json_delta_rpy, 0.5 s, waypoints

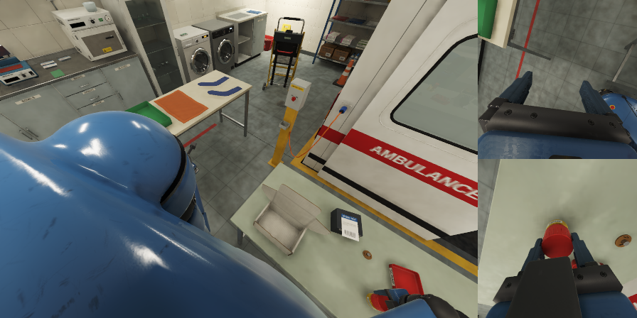R 403 -444 63, 1 -1 -100, 73 68 0, 55. L 271 551 246, 26 44 -86, 18 -90 -40, 94. Base. Camera 84 51 921, 46 39 -80, 65 -76 0

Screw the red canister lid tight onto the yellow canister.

{"right": {"position": {"x": 0.9, "y": -0.9, "z": -5.7}, "rotation": {"roll": 0.2, "pitch": 0.1, "yaw": -6.2}, "grip": 0.48}, "left": {"position": {"x": 1.6, "y": -1.6, "z": 0.5}, "rotation": {"roll": 0.1, "pitch": 0.1, "yaw": 0.0}}, "base": {"forward": 0.1, "left": 0.0, "turn_left": 0.0}}
